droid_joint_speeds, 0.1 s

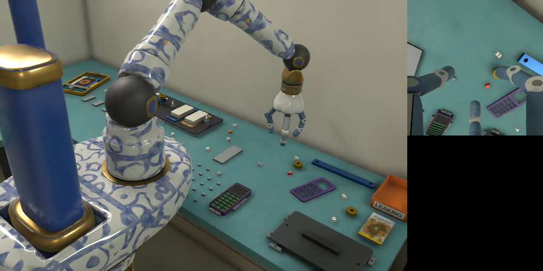R joints -16 53 -48 96 49 54 40, 538 -140 901, 1 2 -100, -3 -100 -2, 68, tips 0 -42 147, 36 21 147, -36 21 147. Torso joints 580. Base. Camera -439 -607 1516, 67 54 -51, 64 -77 2

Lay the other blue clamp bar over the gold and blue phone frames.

[0.02, 0.01, 0.00, -0.01, 0.00, 0.01, -0.01, 0.52, 0.000, 0.000, 0.000, 0.000, 0.000, 0.000, 0.000, 0.000, 0.000, 0.000, -0.002, -0.052, 0.00]
